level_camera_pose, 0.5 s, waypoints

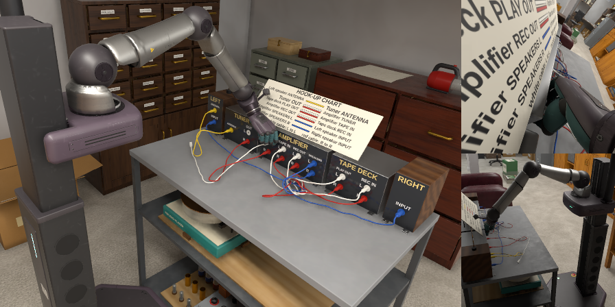R 187 629 1305, 14 98 12, 66 0 -75, 0, tips 16 36 106, 18 56 109, 6 45 63, -10 43 56, -22 42 51. Base. Camera 697, 3 46 89, 100 -6 0
R547657576514598512566500425000t500500500i500500500m500500500r500500500l500500500 B500500500

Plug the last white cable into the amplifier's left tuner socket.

R547657576515598513566500425000t501503499i501497498
